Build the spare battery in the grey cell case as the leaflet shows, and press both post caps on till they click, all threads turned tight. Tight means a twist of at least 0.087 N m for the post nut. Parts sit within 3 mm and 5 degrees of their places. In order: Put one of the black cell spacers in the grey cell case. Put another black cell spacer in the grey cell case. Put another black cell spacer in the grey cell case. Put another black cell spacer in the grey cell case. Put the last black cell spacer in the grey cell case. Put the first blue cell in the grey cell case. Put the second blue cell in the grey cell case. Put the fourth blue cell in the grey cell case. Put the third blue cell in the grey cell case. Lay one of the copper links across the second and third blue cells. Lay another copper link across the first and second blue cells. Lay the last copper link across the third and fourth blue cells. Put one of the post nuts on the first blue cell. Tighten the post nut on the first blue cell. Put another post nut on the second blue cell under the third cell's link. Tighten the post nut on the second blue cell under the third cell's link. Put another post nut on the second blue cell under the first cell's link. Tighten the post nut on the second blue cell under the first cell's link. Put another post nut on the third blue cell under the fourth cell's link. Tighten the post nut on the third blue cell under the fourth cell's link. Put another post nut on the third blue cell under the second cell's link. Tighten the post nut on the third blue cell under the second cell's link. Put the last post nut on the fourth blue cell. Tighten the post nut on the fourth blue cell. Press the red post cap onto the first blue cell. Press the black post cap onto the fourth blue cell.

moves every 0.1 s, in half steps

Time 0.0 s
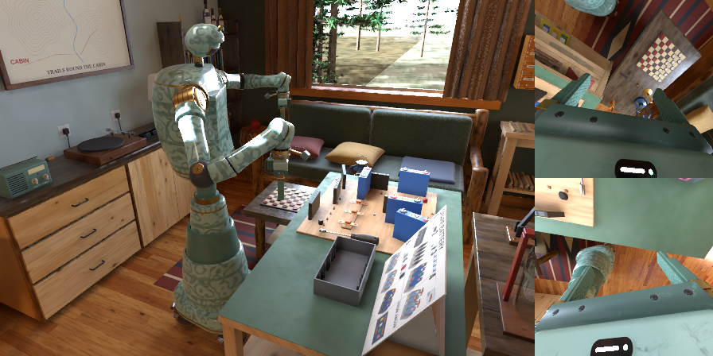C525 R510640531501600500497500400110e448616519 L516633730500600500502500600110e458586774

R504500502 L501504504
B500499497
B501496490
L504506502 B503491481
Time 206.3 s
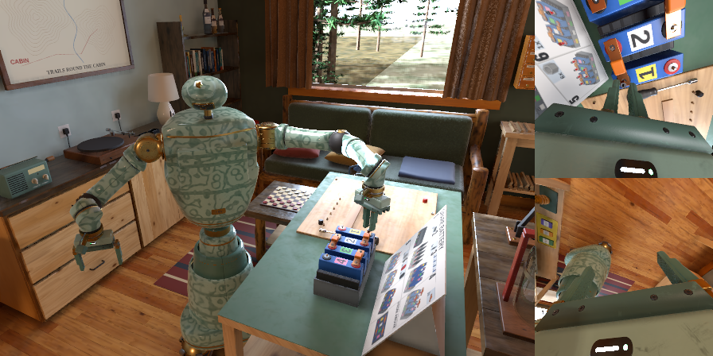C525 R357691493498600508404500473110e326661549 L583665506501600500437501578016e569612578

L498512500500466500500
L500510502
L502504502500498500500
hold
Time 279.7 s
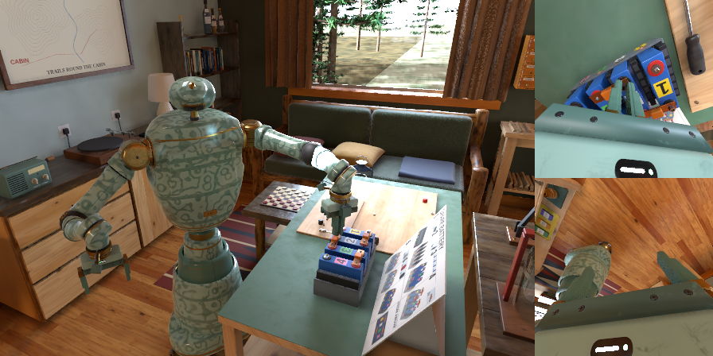C525 R373691470496600507414500449110e329661516 L556668502500600500596500529009e541622573

L502498498498612498500
L500498498498612498500
L500498500498612498500
L500498500498612500500
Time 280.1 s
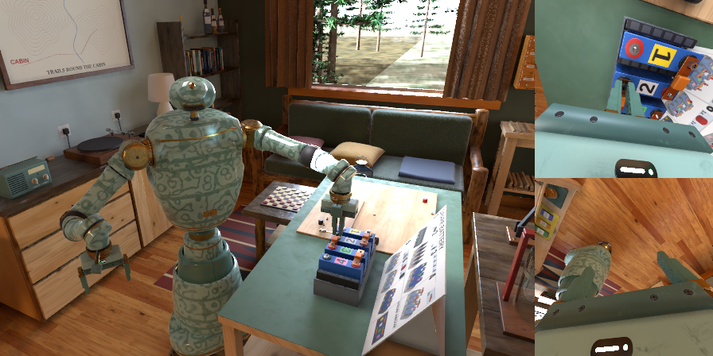C525 R373691470496600507414500449110e329661516 L556668502500600499587500451009e541625573

L500498500498610500500
L500498500498612498500e499504496
L500498500498612498500
L500498500500612500500
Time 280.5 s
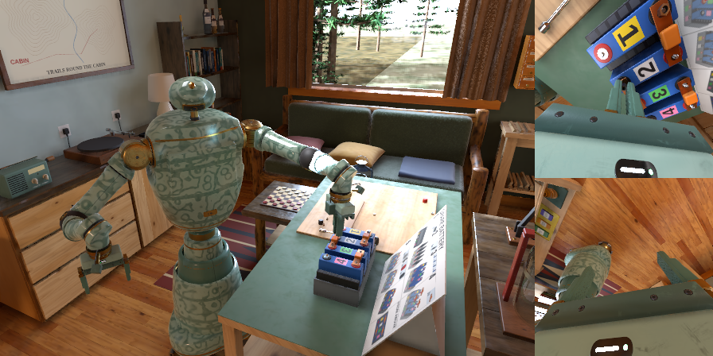C525 R373691470496600507414500449110e329661516 L556668502500600500524500403009e540626572

L500498500500612500500
L500498500498612500500
L500498500498612500500
L500498502498612500500
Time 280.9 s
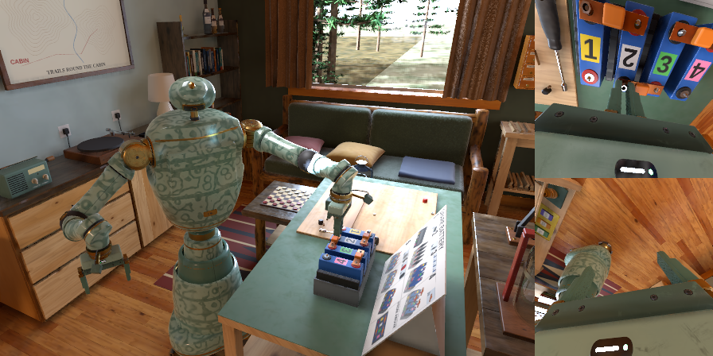C525 R373691470496600507414500449110e329661516 L556668502499600500446500416009e538628571

L502498502498612500500
L502498502498612500500
L502498502498604498500
L502498500498566498500
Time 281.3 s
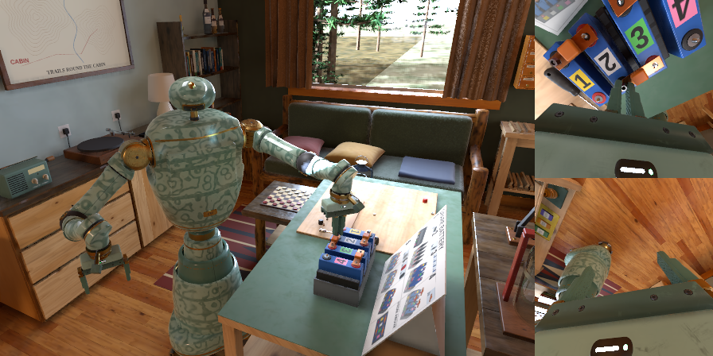C525 R373691470496600507414500449110e329661516 L556668502500600500403500477009e537630570

L502498500500526500510
L502498500500504500503
hold
hold
hold
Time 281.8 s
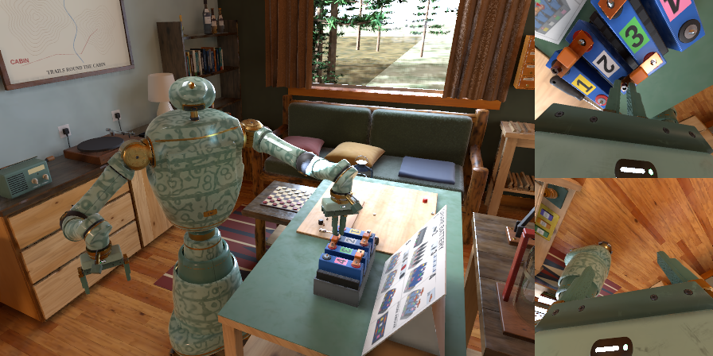C525 R373691470496600507414500449110e329661516 L556668502499600500402500481012e537630570

hold
L500490502
L500480502500492500500
L500482500500456500500
L500492500500414500504
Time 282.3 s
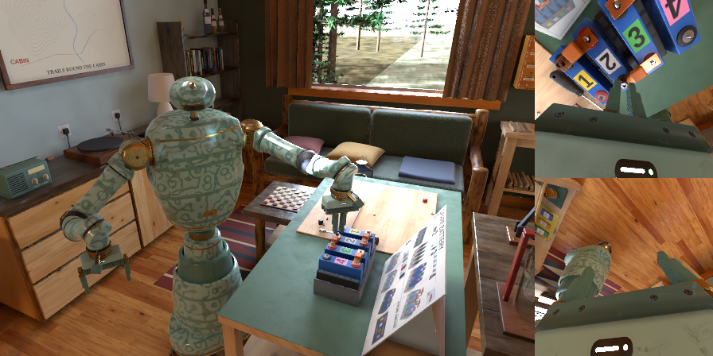C525 R373691470496600507414500449110e329661516 L556665502499600500405500469012e537629570

L500500502500394500500
L498498502500388502500
L498498502500390502500
L500498500502390500500
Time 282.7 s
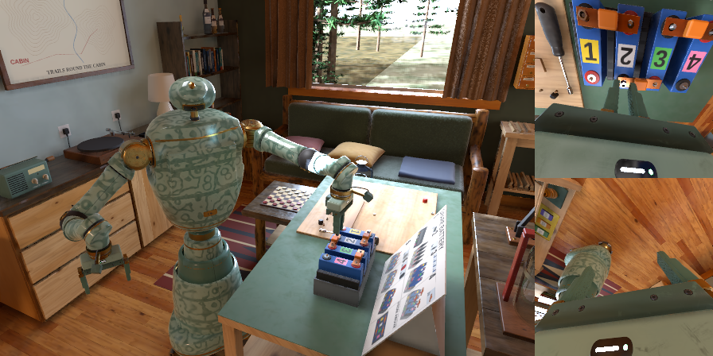C525 R373691470496600507414500449110e329661516 L556665502499600499455499411016e539627571

L500500500502390500500
L500498500500388500500
L500500502500390500500
L498498502500390502500
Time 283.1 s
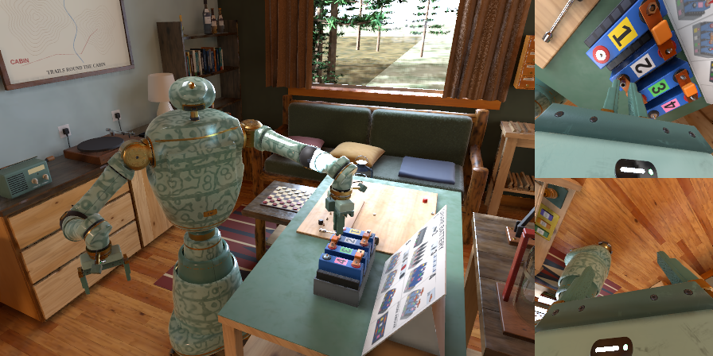C525 R373691470496600507414500449110e329661516 L556665502500600500533499406016e540624572

L498498502500390502500
L500498500500390500500
L500500500502390500500
L500498502500390502500
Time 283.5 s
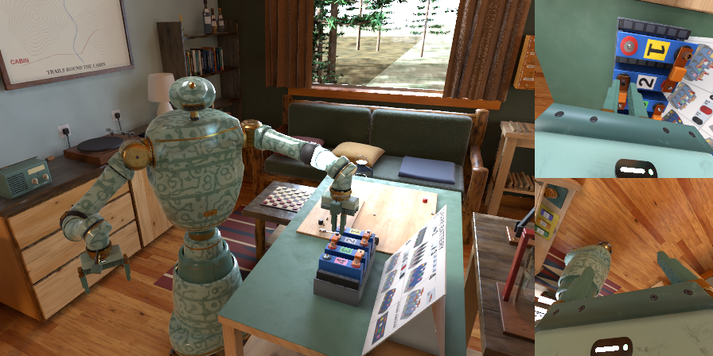C525 R373691470496600507414500449110e329661516 L556665502501600500591499459016e541622573

L498500502500390502500
L500498502500390500500
L500498500502388500500
L500498502502390502500
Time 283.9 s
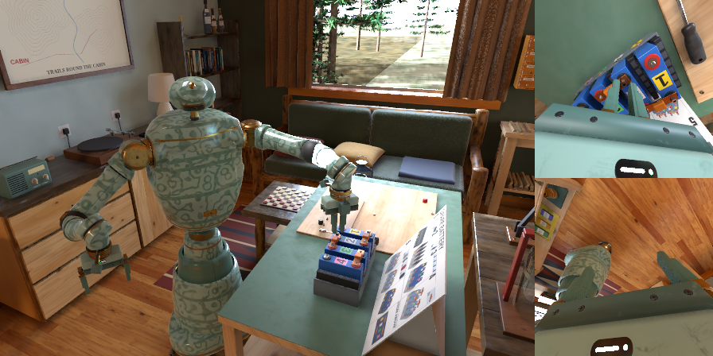C525 R373691470496600507414500449110e329661516 L556665502501600500593499537016e542619573

L498498502500392502500
L500500502500390500500
L500500500500388500500
L500498500500390500500
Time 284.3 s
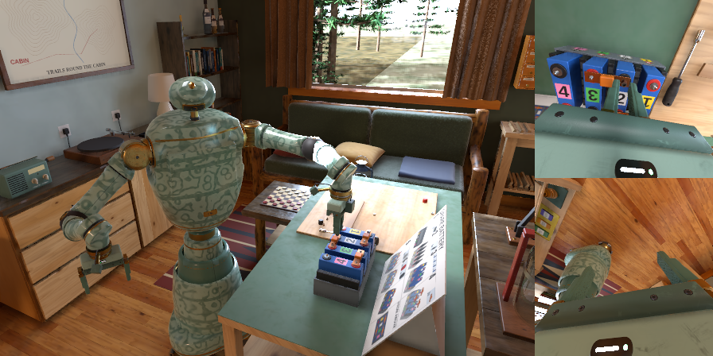C525 R373691470496600507414500449110e329661516 L556665502501600500538500592016e542616573

L498498502502388500500
L500498502502390500500
L498500502500392500500
L498500500500398500500
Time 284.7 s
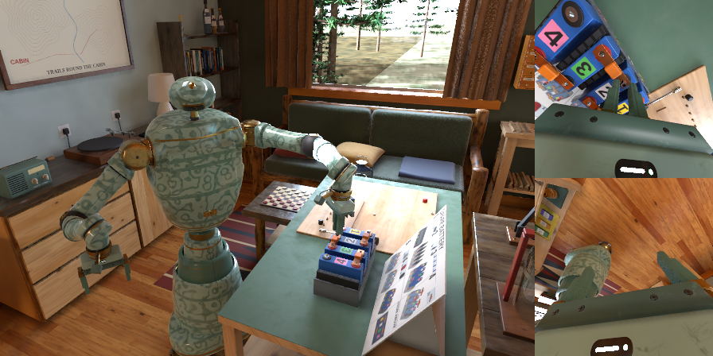C525 R373691470496600507414500449110e329661516 L556665502501600501460499592016e542613573

L500508502500428500500
L500516502500462500500
L500514502
hold
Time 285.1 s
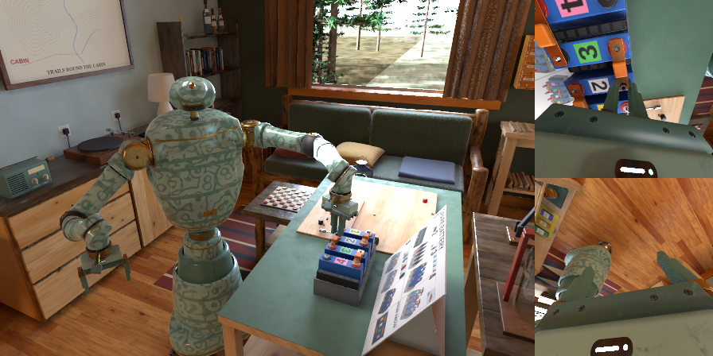C525 R373691470496600507414500449110e329661516 L556668502500600501431499572016e542613573

L500500500500500500500
L500498500500500500484
hold
hold
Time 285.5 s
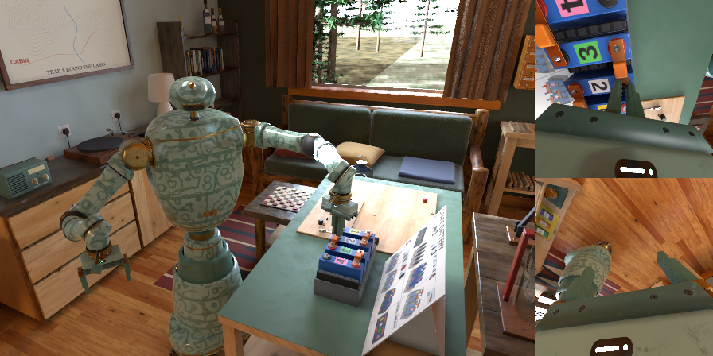C525 R373691470496600507414500449110e329661516 L556668502500600501431499572009e542613573

hold
L500498502500508500500
L500498502498544500500
L500498502498586500500
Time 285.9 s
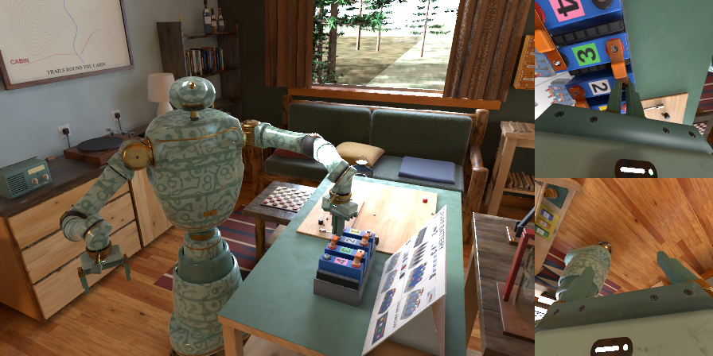C525 R373691470496600507414500449110e329661516 L556668502500600501441500580009e542614573

L500498500500608500500
L500498500500612500500
L502498500498612500500
L502498500498612500500e502508502
